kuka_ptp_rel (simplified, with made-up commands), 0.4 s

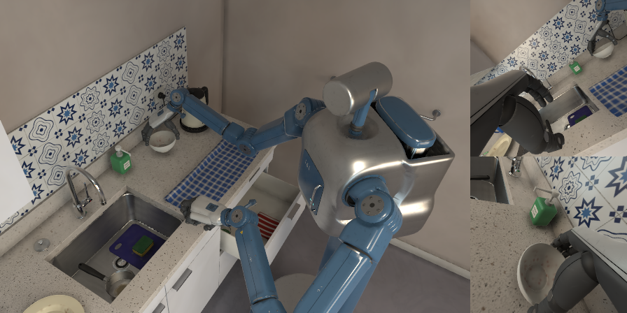R joints 20 33 38 74 35 -85 -40, 640 -796 1009, -6 3 -100, 100 0 -6, 136, tips 21 -12 174, 30 153 174, 5 149 175, -17 150 173, -39 145 147. L joints 54 33 -81 130 12 -59 56, 571 -120 1151, 29 -29 -91, -64 64 -41, 77, tips 22 -17 177, 34 -116 178, 9 -115 178, -14 -57 94, -31 -56 84. Torso joints 607. Camera 726 868 2432, -21 -70 -68, -97 25 5

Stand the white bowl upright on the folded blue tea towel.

R: PTP_REL {A1 -9.62, A2 -5.92, A3 5.59, A4 17.26, A5 0.91, A6 -6.35, A7 3.48}
R: GRIP(126.4)
R: SET_thumb({thumb_x 0.1, thumb_y 1.2, thumb_z 0.4})
R: SET_index({index_x 0.3, index_y -1.3, index_z 1.1})
R: SET_middle({middle_x 0.0, middle_y -2.1, middle_z 1.6})
R: SET_ring({ring_x -1.0, ring_y -0.9, ring_z 0.1})
L: PTP_REL {A1 0.00, A2 -0.10, A3 -0.04, A4 -0.34, A5 0.06, A6 0.18, A7 -0.05}
L: GRIP(76.8)
